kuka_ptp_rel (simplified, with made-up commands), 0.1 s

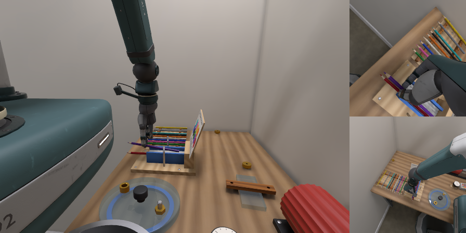R joints -80 41 110 25 -9, 130 438 950, 0 -53 -85, 3 85 -53, 0, tips 15 37 124, 16 57 125, 6 44 71. Torso joints 761. Base. Camera 256 -100 1184, -4 97 -25, 100 5 0

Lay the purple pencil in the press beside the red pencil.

PTP_REL {A1 0.10, A2 0.52, A3 -0.03, A4 -0.50, A5 -0.10}
